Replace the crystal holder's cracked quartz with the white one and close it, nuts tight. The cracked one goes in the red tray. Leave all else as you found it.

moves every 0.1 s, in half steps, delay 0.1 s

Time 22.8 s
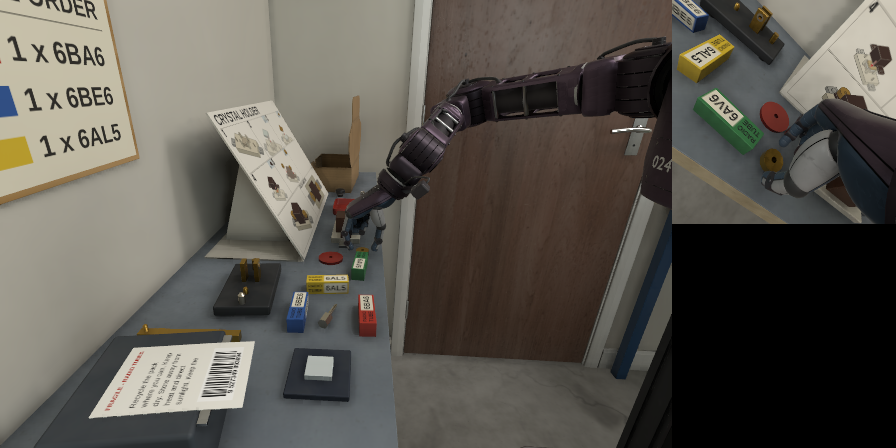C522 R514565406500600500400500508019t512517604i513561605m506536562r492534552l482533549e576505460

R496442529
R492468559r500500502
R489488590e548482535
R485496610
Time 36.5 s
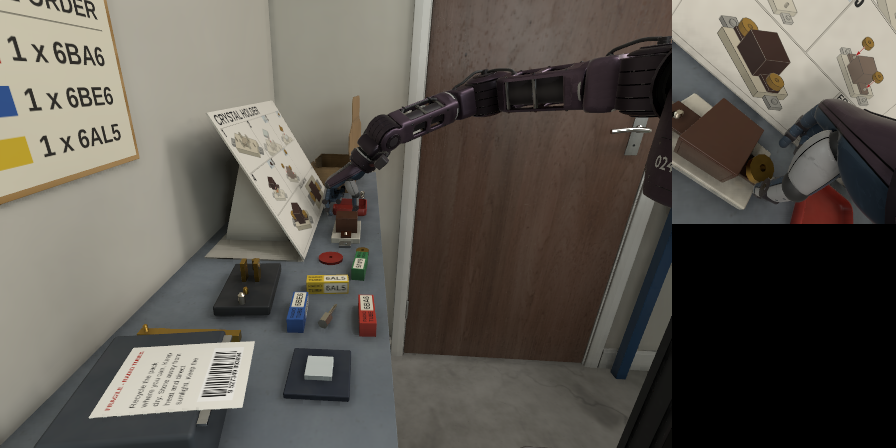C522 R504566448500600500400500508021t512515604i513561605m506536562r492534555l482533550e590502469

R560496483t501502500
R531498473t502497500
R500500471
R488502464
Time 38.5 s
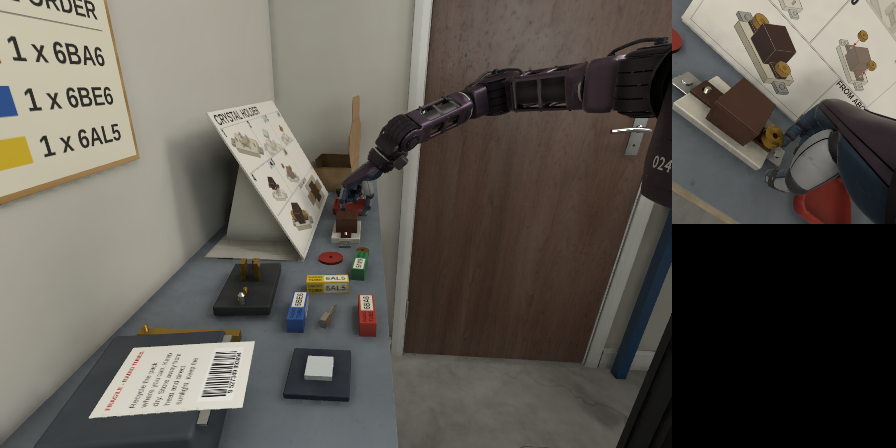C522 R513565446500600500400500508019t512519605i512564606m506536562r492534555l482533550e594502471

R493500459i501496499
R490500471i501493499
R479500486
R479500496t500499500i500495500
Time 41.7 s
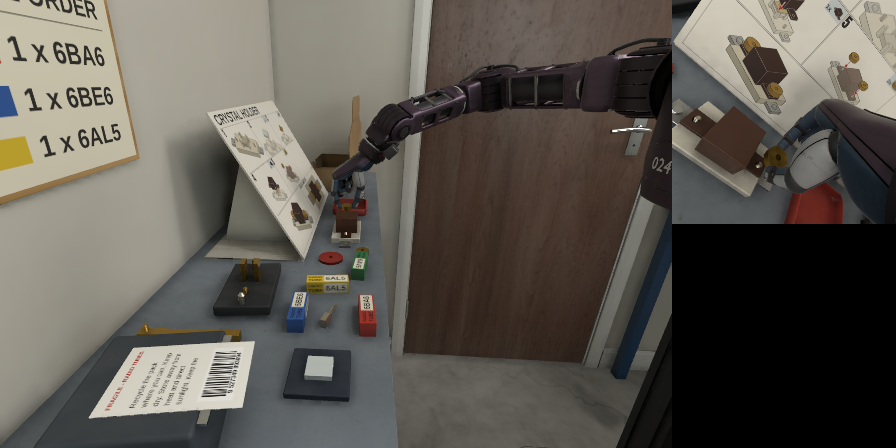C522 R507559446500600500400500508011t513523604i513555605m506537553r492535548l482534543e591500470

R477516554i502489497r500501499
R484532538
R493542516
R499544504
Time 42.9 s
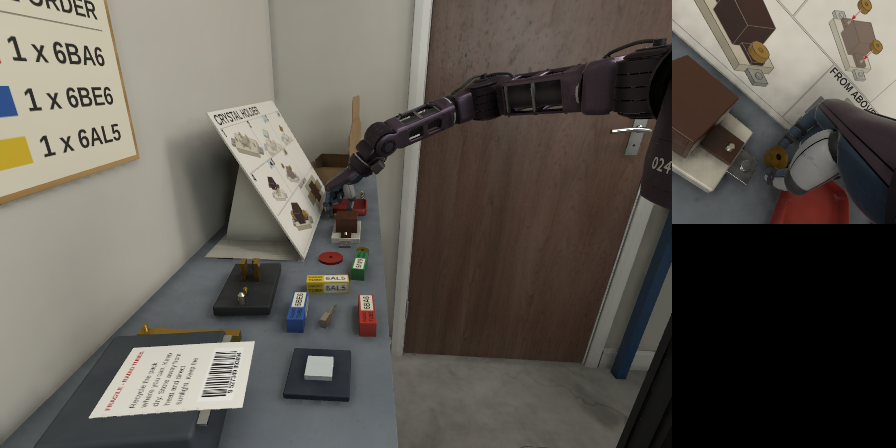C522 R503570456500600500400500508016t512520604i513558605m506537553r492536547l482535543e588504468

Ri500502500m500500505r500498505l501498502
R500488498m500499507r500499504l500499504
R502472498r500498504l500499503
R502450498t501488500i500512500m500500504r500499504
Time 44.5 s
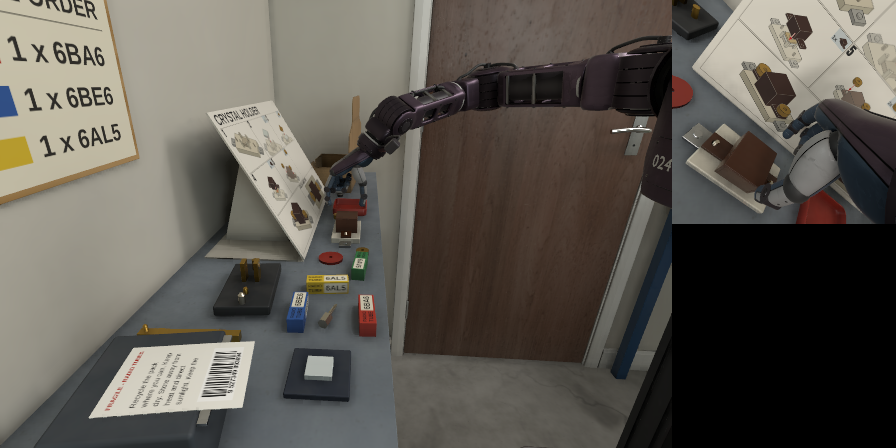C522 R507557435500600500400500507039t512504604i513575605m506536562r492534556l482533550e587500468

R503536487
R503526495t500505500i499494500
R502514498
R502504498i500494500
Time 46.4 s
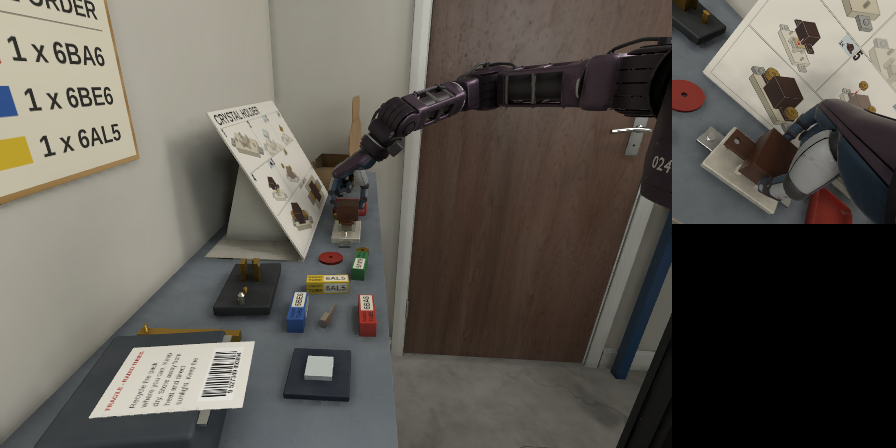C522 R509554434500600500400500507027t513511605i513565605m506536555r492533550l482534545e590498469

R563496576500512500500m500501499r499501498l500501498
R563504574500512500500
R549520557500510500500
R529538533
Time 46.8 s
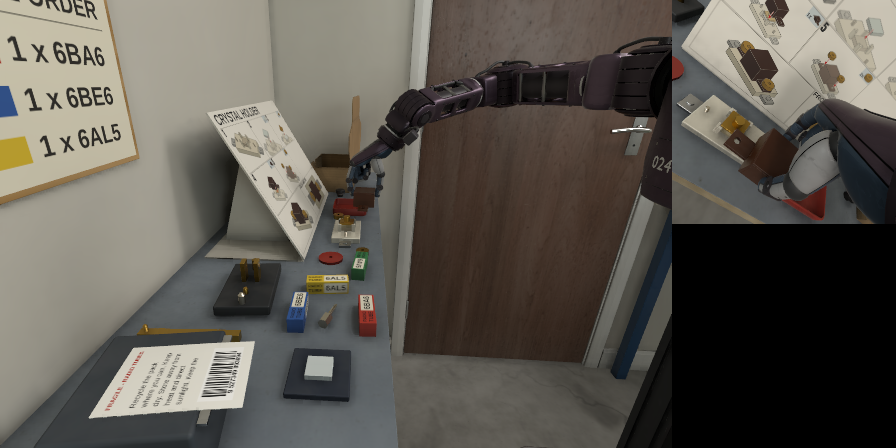C522 R520553448500600500401500515027t513511605i513565605m506537553r491534548l482535543e604498475

R513554514m500501499r500501499
R505556503
R502546498
R502530498t500510499i500490499r500501500
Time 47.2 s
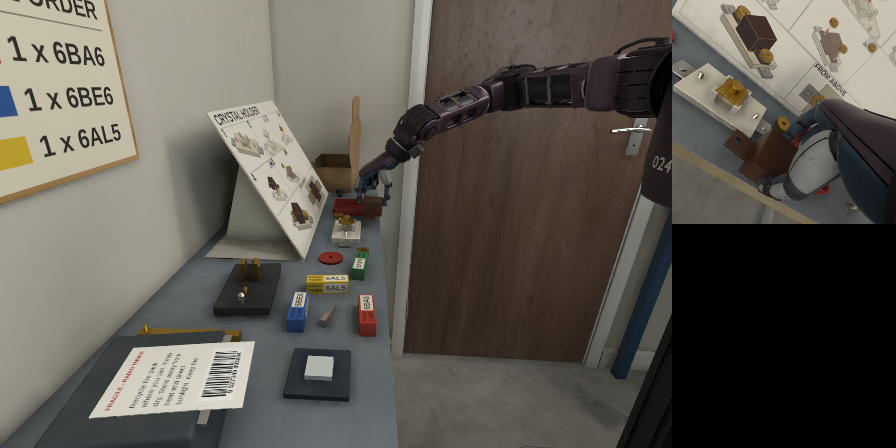C522 R522563451500600500401500516028t513511605i513565605m506538552r492535547l482535543e605501475

R500514500t500503500i500497500r500500501
Rt500499500i500501500r500499500
R500500498t500497500i501503500r500499500
Rt500495500i500505500
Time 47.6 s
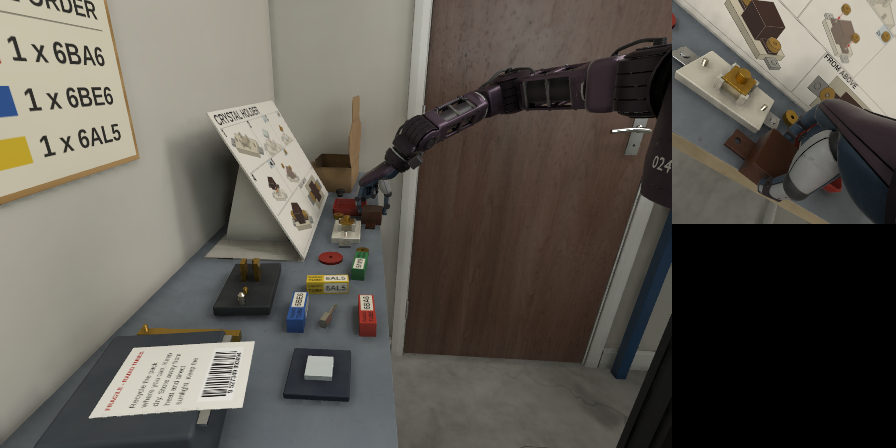C522 R522566451500600500401500516030t513510605i512566605m506538552r492535547l482535543e604501475

Rt500494500i500507500m500499504r500500503l500499503
Rt500497500i500505500m500498506r500499503
Rm500500506r500499506l500498505
R502490498t500501500m500500505l500499503
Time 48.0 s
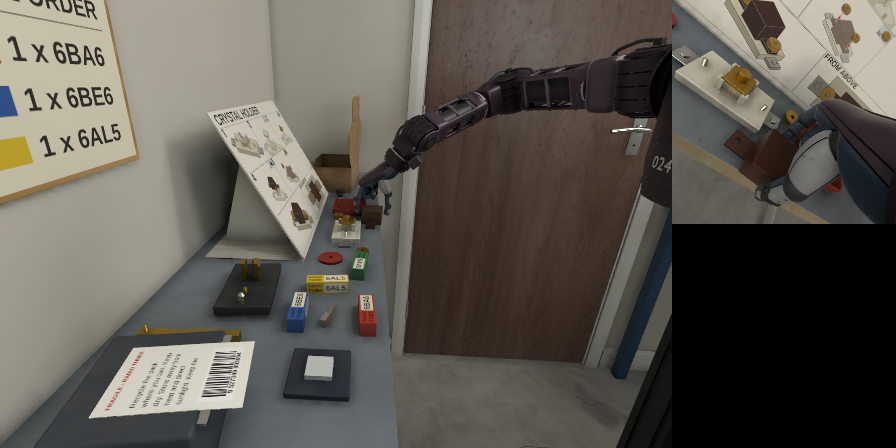C522 R522566451500600500401500516037t513505605i513573606m506537557r492534550l482534545e604501475

R502474498m500500504l500500503
R499458494t500511500i500489500m499499504r500501503l501500503
R494452489502498500500
R486460481t500510500i500489500m500500501
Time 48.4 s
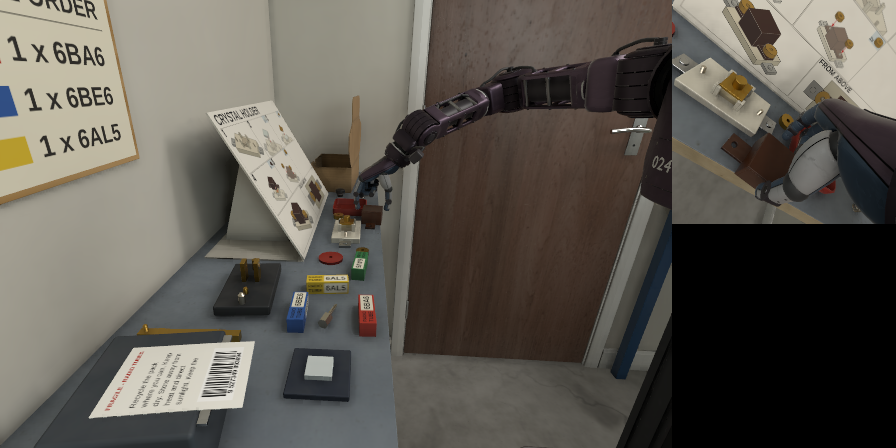C522 R522561451500600500401500516030t513510605i513568606m505536562r492534555l482533549e605500475

R477476470500496500500t500509500i500494500e472486494
R471492461500496500500t500502500i500495500e461492488
R467498458500494500500t500504500
R468500458t500503499i500495499
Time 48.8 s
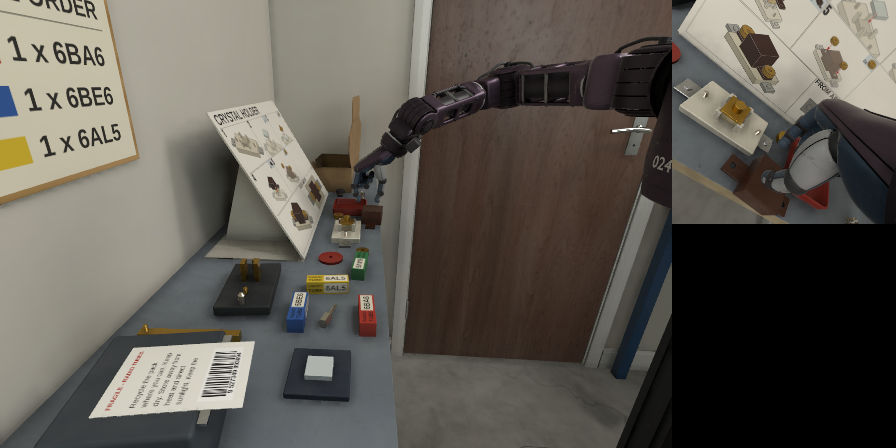C522 R518557445500600500401500514017t513518605i513559606m506536562r492534556l482533550e598498473

R468498458500494500500t501508498i501491498m500500498r500500498l500500498
R468498458500494500500t500501500i499500500m499500500r500499500l500499500
R467498458500494500500i500503500
R471504461i499505501m500500501r500500501l500500501
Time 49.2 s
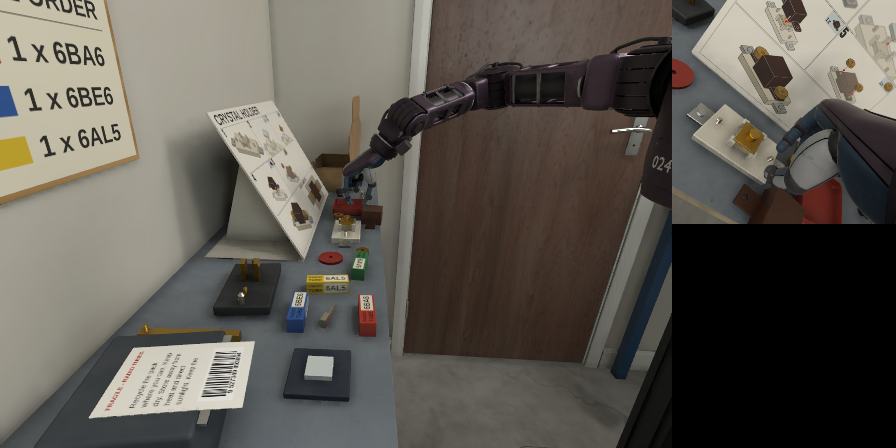C522 R511557438500600500401500510010t513523604i513554605m505536562r492534555l482533550e590499470

R477512468500498500500
R487522478500498500500
R494528489
R500524498t500507500i500494500
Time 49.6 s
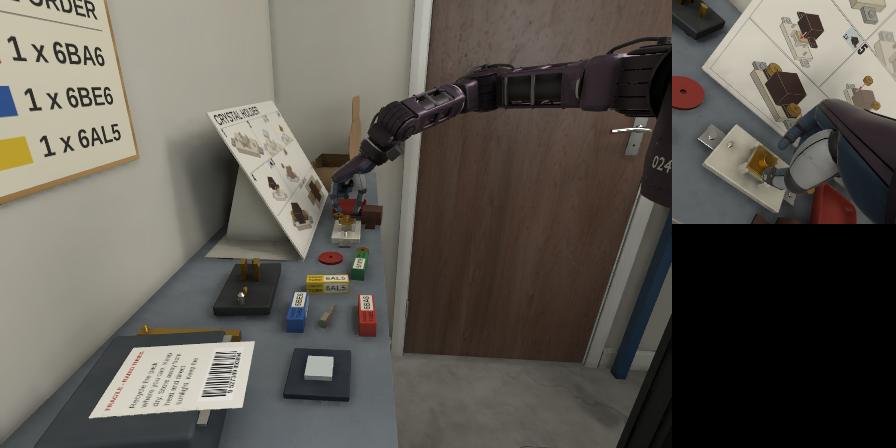C522 R507560433501600500400501508014t513521605i513558605m505536562r492534556l482533550e586501467

hold
R502502498i501494500
Rt500506500i501494500
R502500498t500501500i501494500
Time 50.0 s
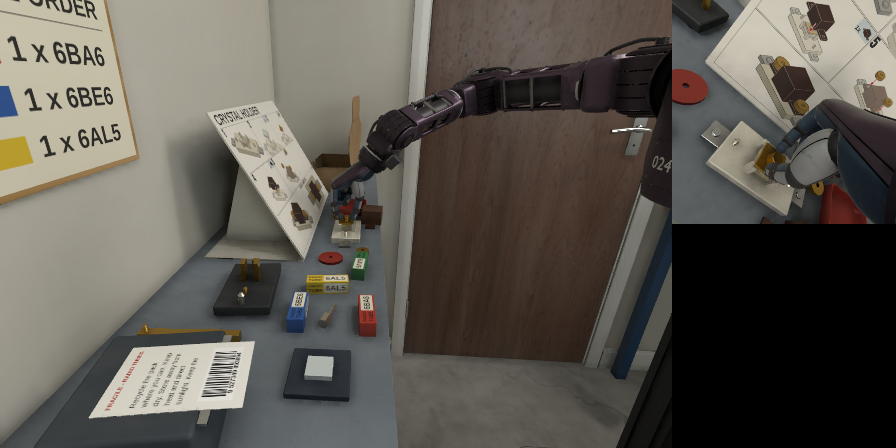C522 R507562433500600500400500508005t513527605i513552606m505536562r492534556l482533550e585502467

hold
Rt500506498i500495498r500500499
Rt501512496i501491496m500500498r500500498l500500498
Rt501516495i502489495m500500497r500500497
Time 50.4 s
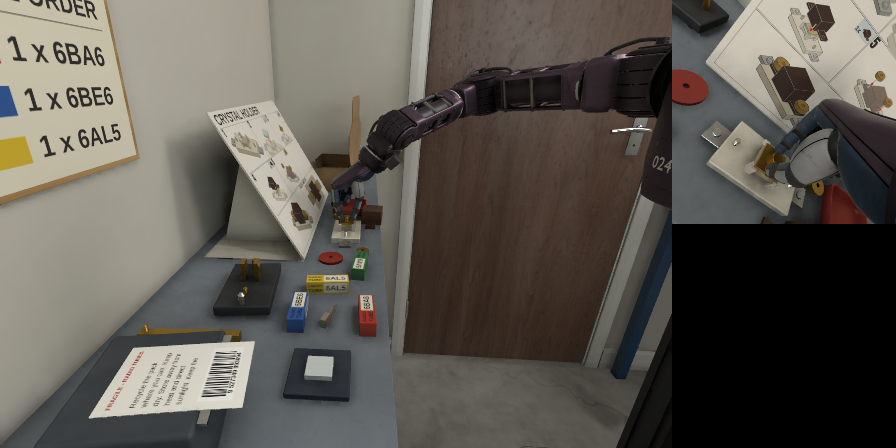C522 R507562433500600500400500508003t513527605i513549606m505536562r492534555l482533550e585502467

Rt501514495l501500498
Ri502488496m500500497r500500498l501500498
R502496498t501513496m500500497r500500498
R501486496r500500498l500500498
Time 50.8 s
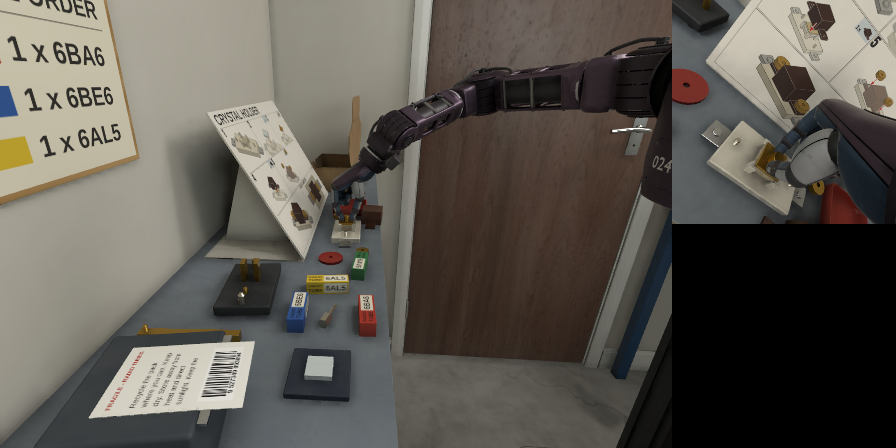C522 R507562433500600500400500508002t513529604i513550605m505537559r492534552l483533547e585502467

R504476491
R517476472i502487495m500500497r500500498l500500498
R533486452
R547494431
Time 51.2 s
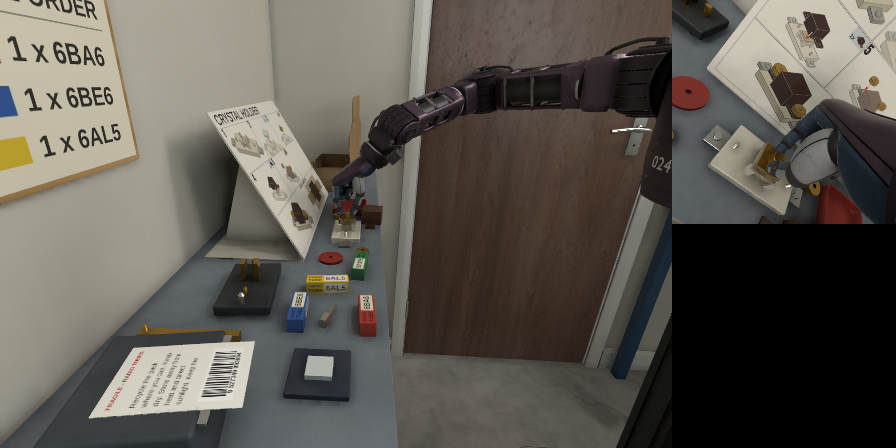C522 R509559430500600500400500508002t512529605i513550605m506537556r492534550l482533545e586501467

R553500421t502513496m500500498r500501498l500501498e491504494
R546512429e486506491
R534526448
R519540473
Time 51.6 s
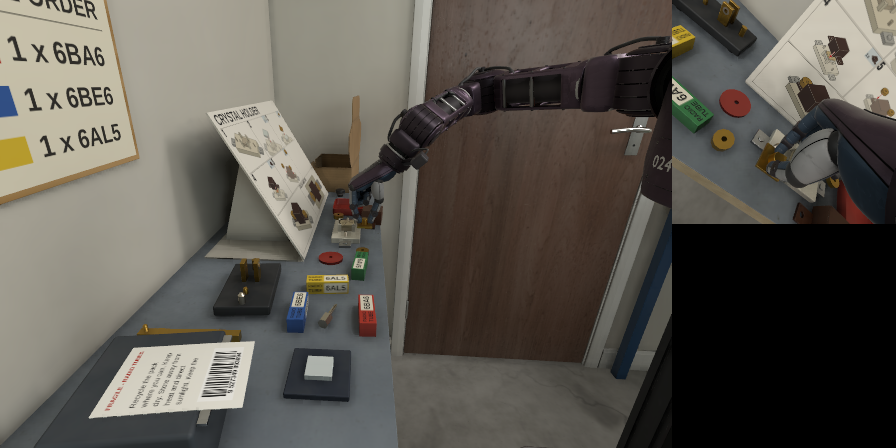C522 R517560417500600500400500508002t513529605i513549605m506537553r492534548l482534543e583502466

R508544488m500501499r499501499l500501499
R502538498
R502528498t501510497i501491497
R502514498t500503499i500497499m500499500r501500500l500499500
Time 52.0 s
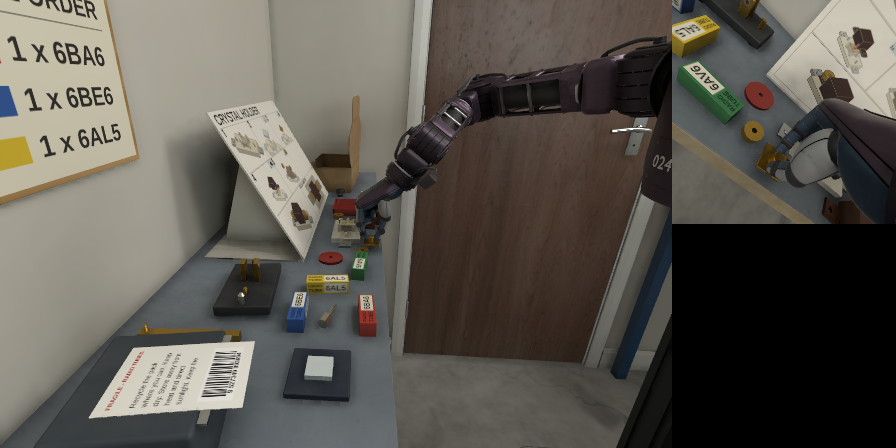C522 R519568415500600500400500508003t513529605i513549605m506538553r491535547l482535543e583506465

R502504498500498502500t500499500i500501500m500499501r501499501
Rt500497500i500503500l500499501
Rt500495500i499505500
Rt500493500i499507500m500501503r500500503l500500502
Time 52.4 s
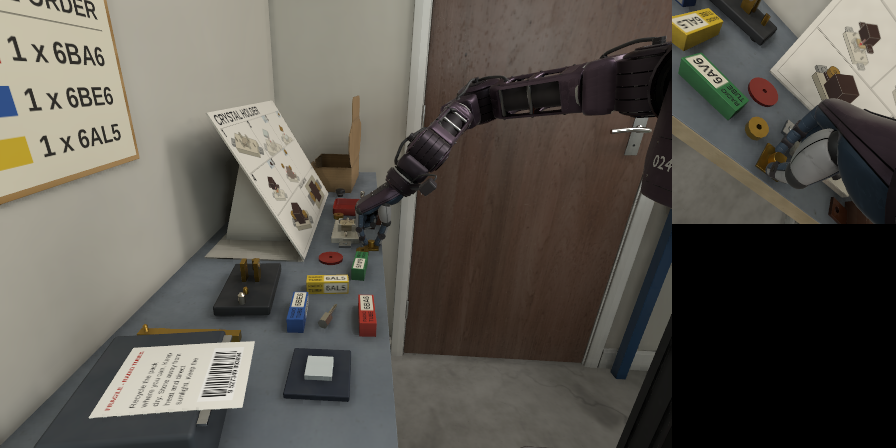C522 R519569415500600500400500507006t512526605i513552605m506537553r492534548l482534543e583506465

Rt500495500m500500503r499499503
Ri500503500m500500507r499500506l501499505
Rl500500503
R500486498l500500502
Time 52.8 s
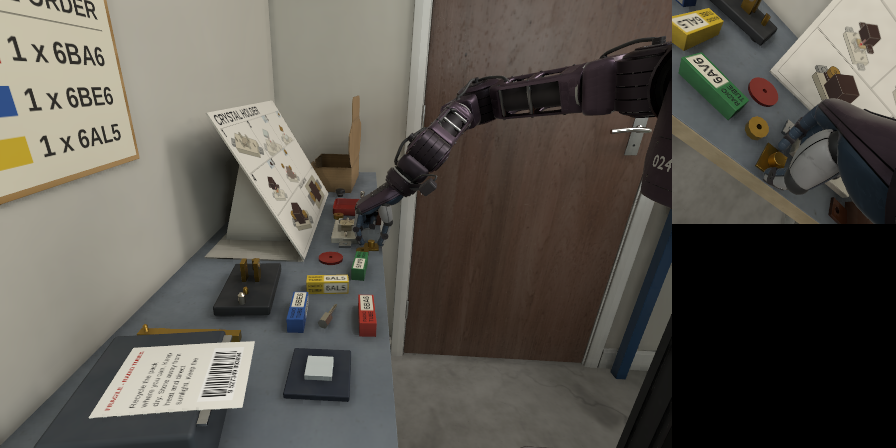C522 R519569415500600500400500507014t512521605i512558606m506537558r492534553l482533547e583506465

R500470498t500499500i500501500r500500502l500500501
R498456502t500491500i500509500m499500502l500500501
R494452509
R487464523l500500501
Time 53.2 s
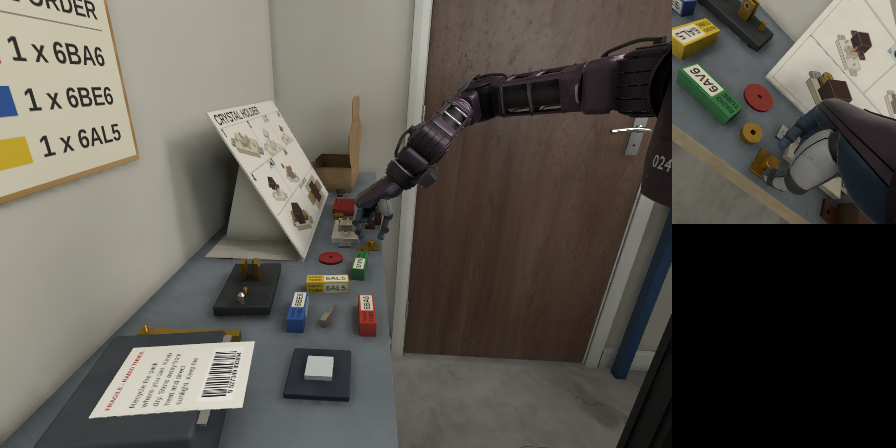C522 R518564415500600500400500507021t512517605i512563606m505537562r492534555l482533548e584503466

R477480536
R469494546e510484508
R467498548l501500501e507490505
R467498548500502500500e505494503
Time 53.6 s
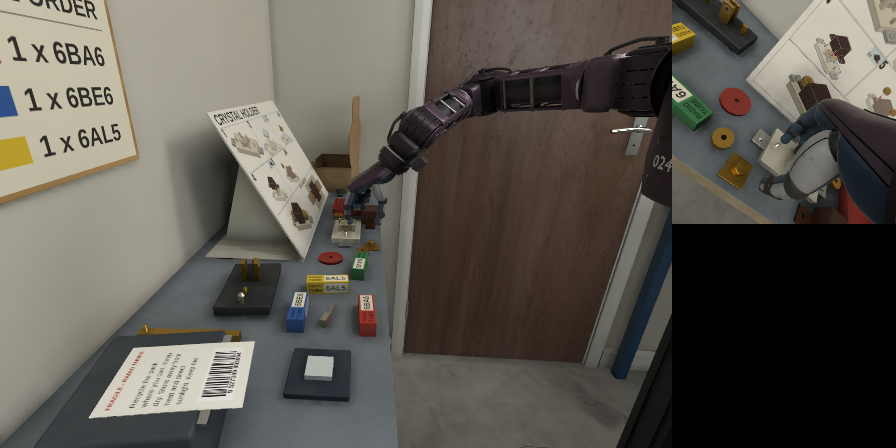C522 R514560422500600500400500507028t512512605i513567606m505537562r492534555l482533549e585501467

R469498547e505494503
R474508540e500502500
R480516531e500504500
R489526517
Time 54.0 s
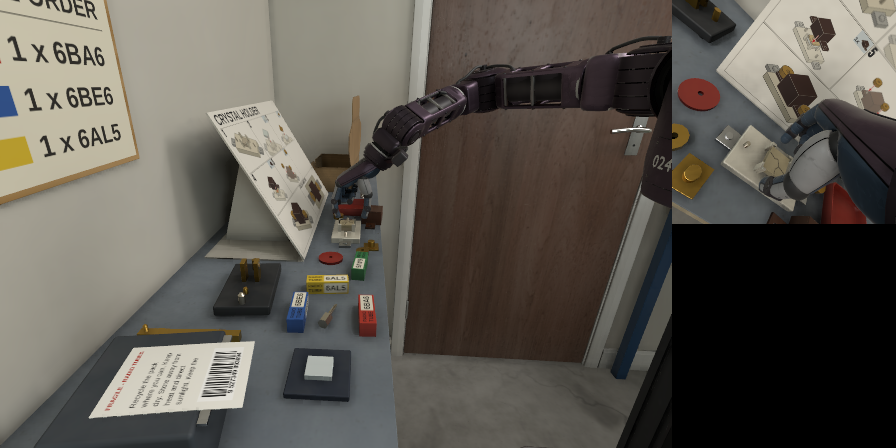C522 R508561431500600500400500508028t512512605i513567606m505537562r492534556l482533550e586501467

R495528507t500503500i500497500
R500524500t500505500i500495500
Ri500495500
Rt500505500i500494500
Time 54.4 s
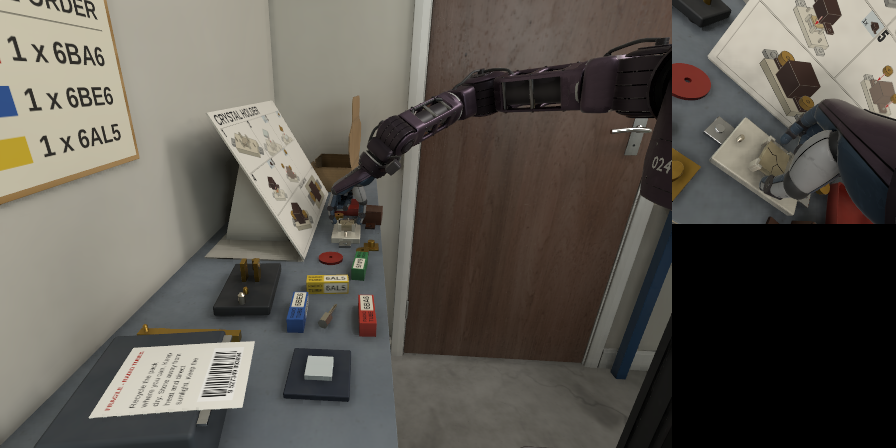C522 R507566433500600500400500508023t512515605i513564606m505537562r492534556l482533550e585503467

Rt500505500i500494500
Rt500505500i500494500
R502500498t500505500i500493500
Rt500502499i500496499
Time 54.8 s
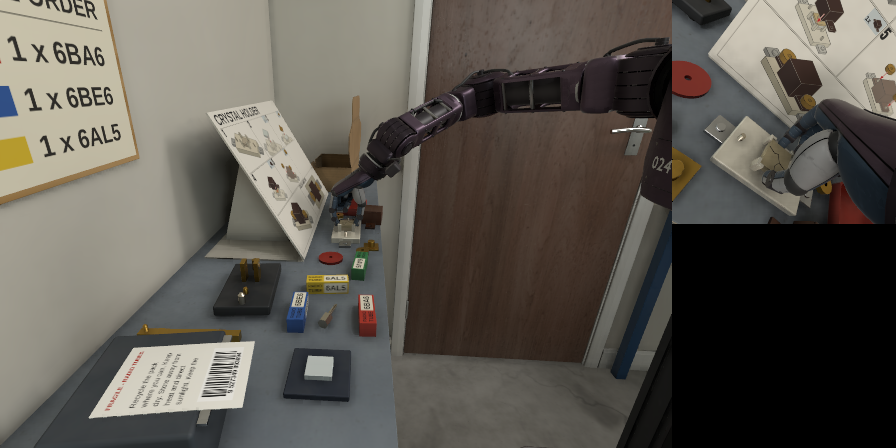C522 R507566433500600500400500508016t512519605i513559606m505537562r492534556l482533550e585503467

Rt501506498i501492498m500500499r500500499l500500499
Rt501511497i501488496m501500497r500500497l500500498
Rt501514497i501488497
Rm500500497l501500498
R502494498i502489497m500500497r500500498l501500498
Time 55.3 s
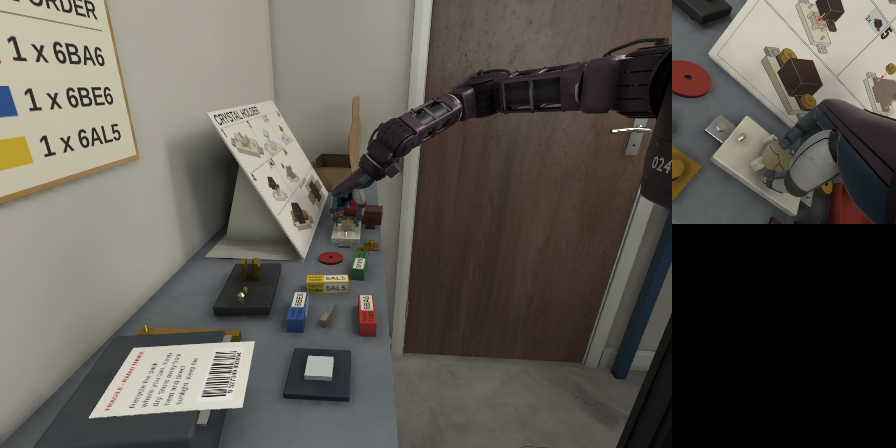C522 R507566433500600500400500508015t512519604i512557605m506537559r492534553l482533548e585503466

R502480498i502488497r500500498
R502466500m500500497r500500498l500500498
R502462508
R503468522m500500498r500500498l500500498
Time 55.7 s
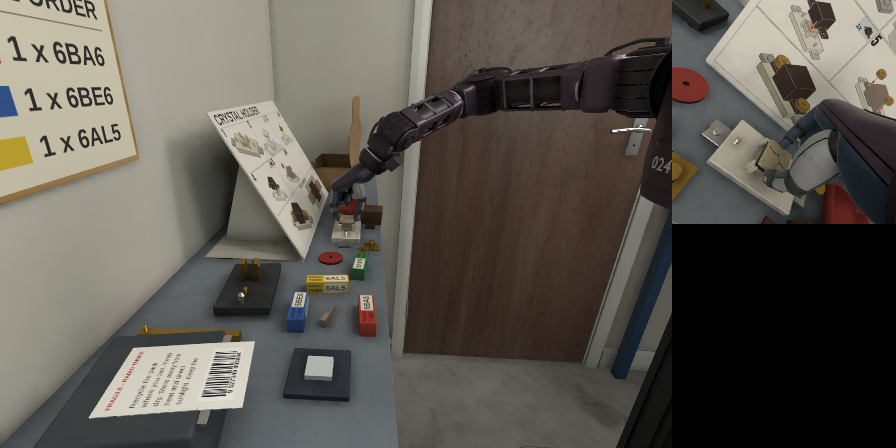C522 R507561433500600500400500508015t512520604i513557605m505537556r492534551l482533545e586501467

R505480552m500500498r500500498
R507490580
R509498598
R510500604m500501498r500501499l500501499
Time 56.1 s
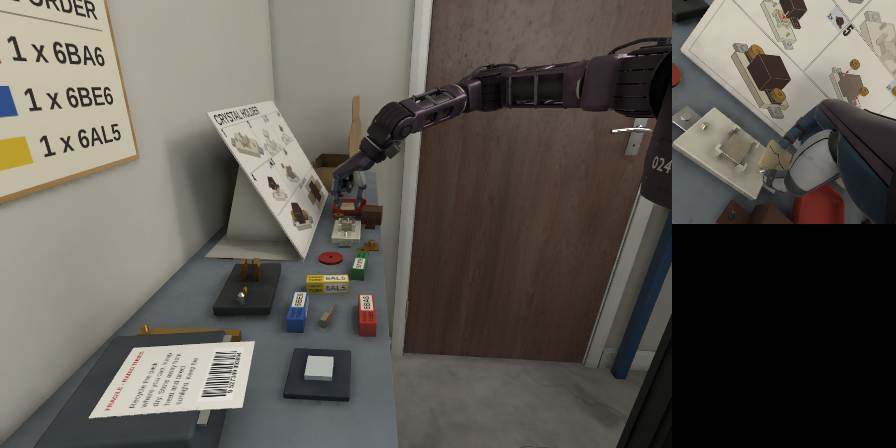C522 R508559447500600500400500508015t512520604i513557605m506537554r492533549l482533544e592500470

R510498606
R509498600
R507500582e516494507
R506504558502500500500r500501499l500501499
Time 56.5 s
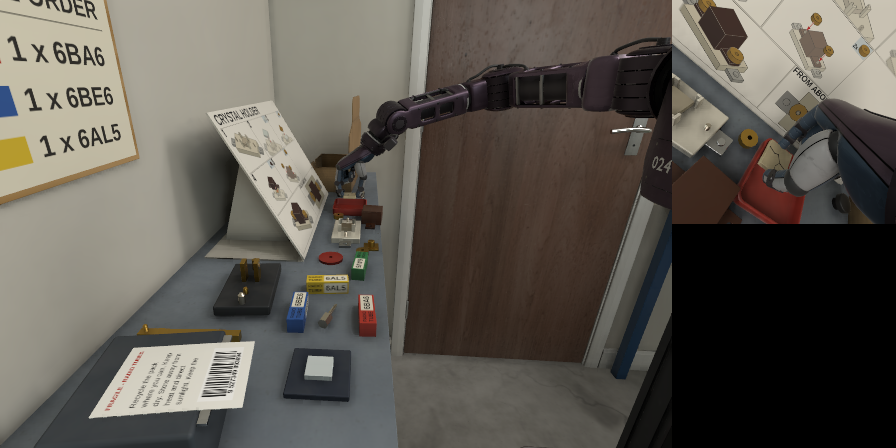C522 R510559466500600499400500508015t512520604i513557605m506538552r492534548l482534543e598499473

R503510532
R503518512
hold
Rr499501499
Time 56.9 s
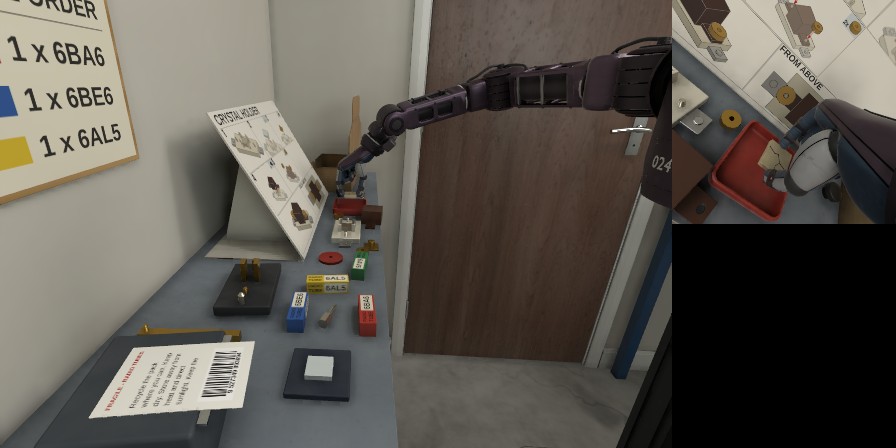C522 R510562470500600500400500508015t512520604i513557605m506538552r492535547l482535542e598500473

hold
hold
R500518498
R500534500
R500540500
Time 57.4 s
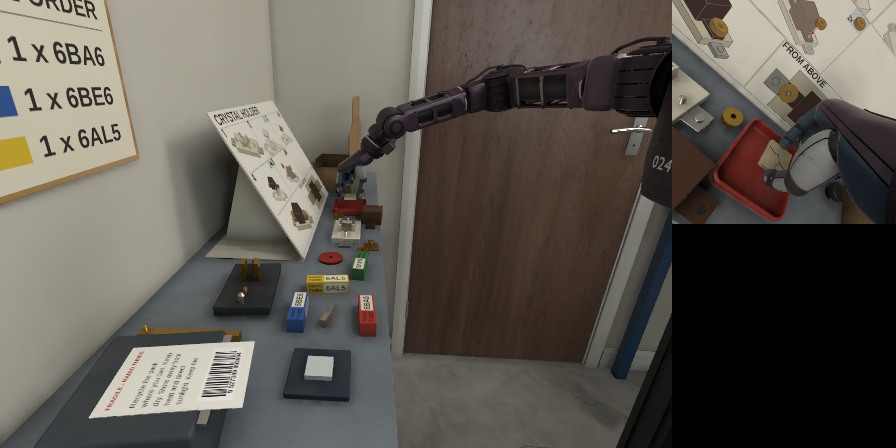C522 R510565470500600500400500508015t512520604i513557605m506538552r491536547l482535542e597501472

R500532498t500510498i501491498
Rt500503499i500497499
Rt500499500i500501500
Rt500497500i500503500
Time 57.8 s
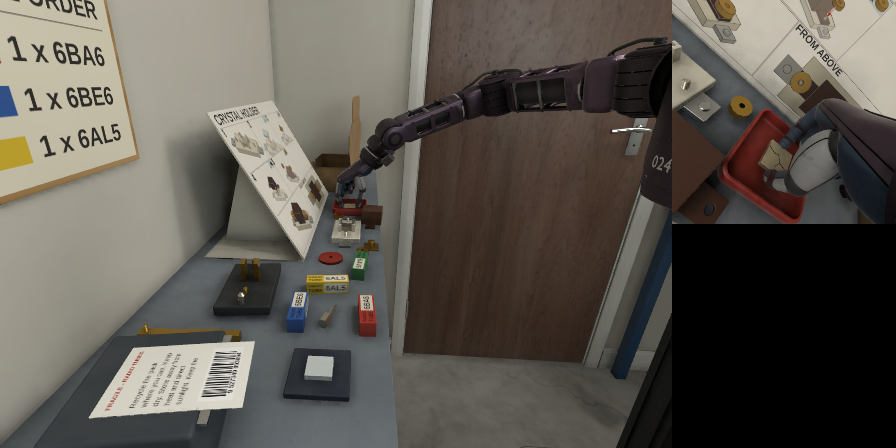C522 R510569470500600500400500508017t512519604i512558605m506538552r491536547l482535542e596502472

Rt500495500i500505500
R502500500t500495500i500506500m500499504r500499503l500499503
Rt500497500i500504500m500498506
Rt501500500m500499506r500498506l501498505
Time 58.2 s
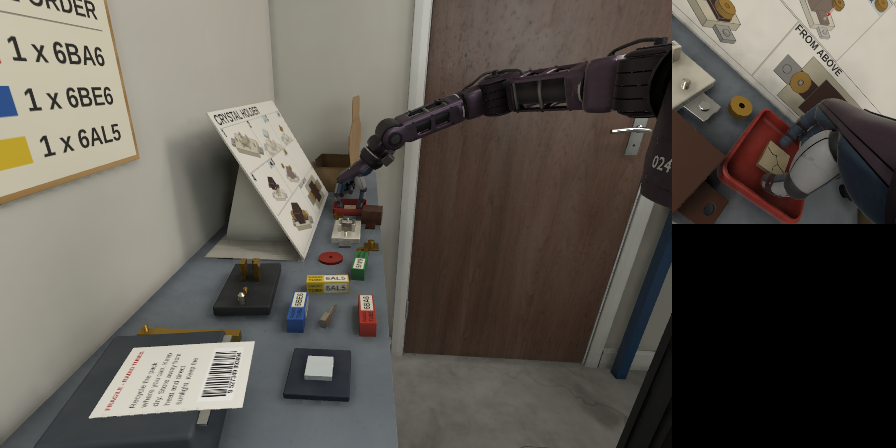C522 R510569471500600500400500508024t512514604i512564605m506537556r491535549l482534544e596502472

R502498498500498500500m500500505l500499502
R502494498m500500504r500500503l501498503
R502474498m500500503r500500502
R502454498l501499502
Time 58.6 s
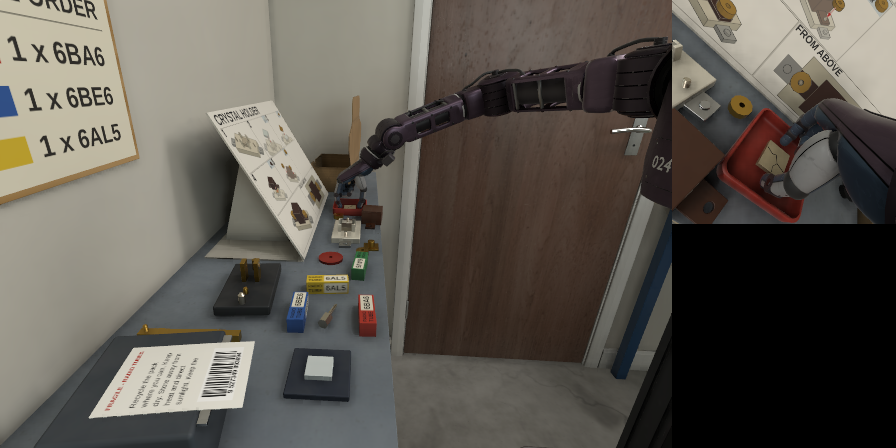C522 R510568471500600500400500507023t513515604i512564605m505536561r491534553l482532548e596502472

R501444496r500500502
R501450496m500500501
R500468498l500501501
hold
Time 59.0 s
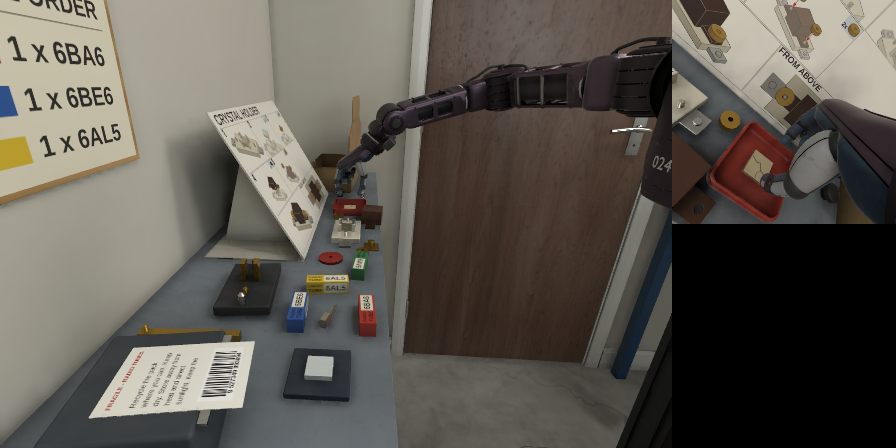C522 R510559471500600500400500507023t513515604i512564605m505536562r491534555l482532549e598499473

hold
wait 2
Rt500497501i500503501
Rt500490501i500511501
Rt500481500i500519499
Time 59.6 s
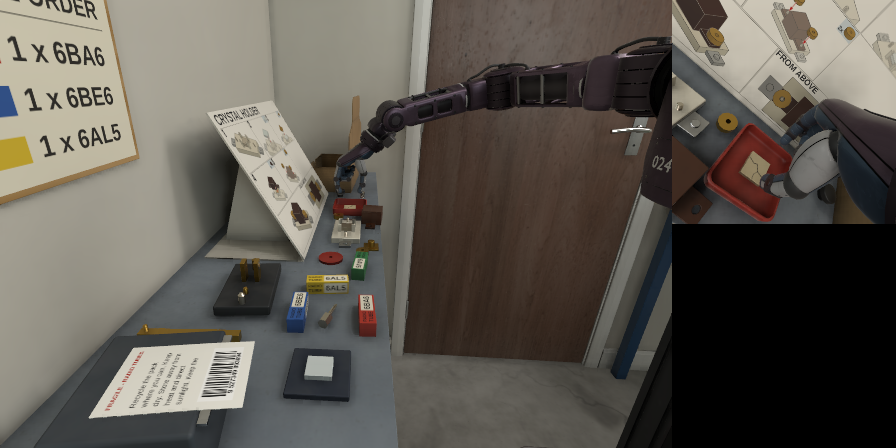C522 R510559471500600500400500507028t513511605i512568606m505536563r491534555l482533550e598499473

Rt500479498i501520497
Rt500484498
hold
hold
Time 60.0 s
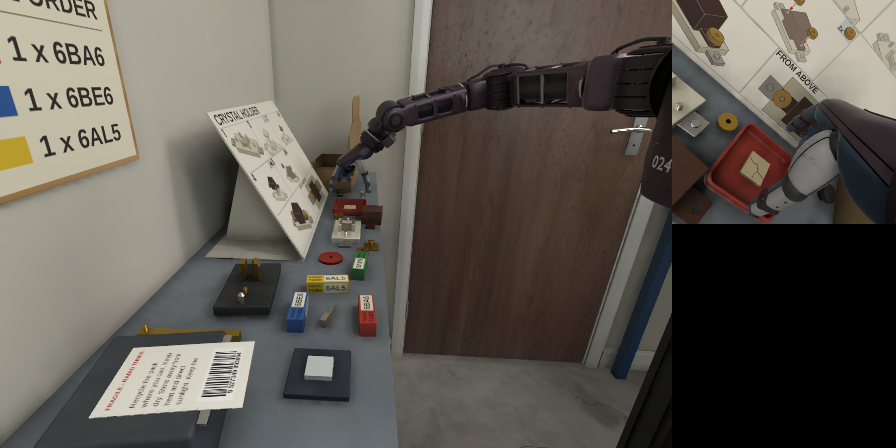C522 R510559471500600500400500507060t513490603i513588604m505536563r491534555l482533550e598499473

Ri500501500
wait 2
R501488494
R501480484t500505501i499495501
R498482453t500510499i499486495
R495492421t500512494i500483489
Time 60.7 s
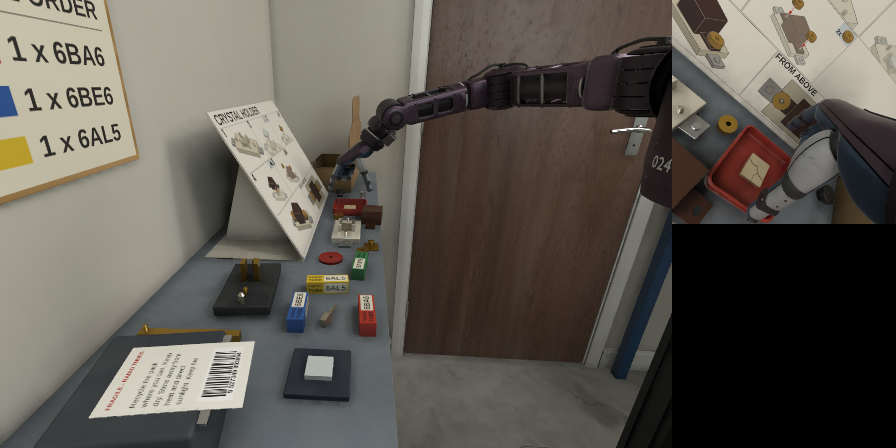C522 R510557469500600500400500507056t513492604i512586604m505536563r491534555l482533550e598499473

R492498393t500513488i501486487e476496491
R489498382t500511488i501491492e466494487
R490498377t500508492i500497497e455494481
R490500375i500498499
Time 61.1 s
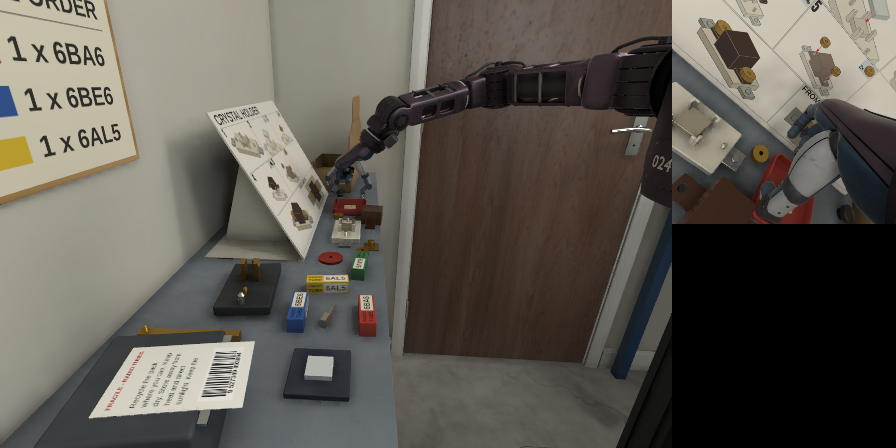C522 R508556450500600500400500507031t513508593i513567592m505536563r491534555l482533550e592498470

R492500375t500503499
R490498375i500499500
R492498377
R492500375500498500500
